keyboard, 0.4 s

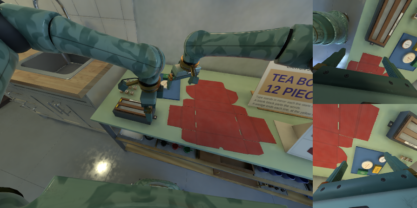R 118 351 404, -7 98 20, -94 0 -33, 110. L -19 350 265, 2 100 7, 11 -7 99, 110. Base. Head 6 52. Camera 539, 0 78 62, 100 0 0

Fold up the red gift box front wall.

B -12 -90 -1.7
